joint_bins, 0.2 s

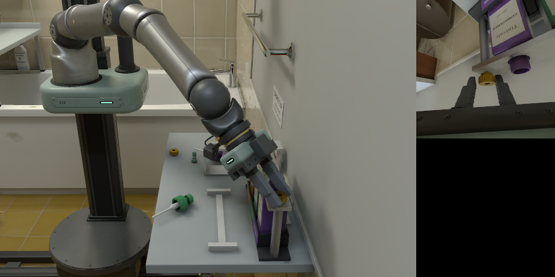R joints -39 71 -7 43 39 27 -43, 704 560 152, 42 58 -70, -81 59 0, 33. Torso joints 521. Camera 1324 416 572, -90 1 -44, 1 100 0

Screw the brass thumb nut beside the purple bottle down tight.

125 146 116 92 122 144 149 73 128
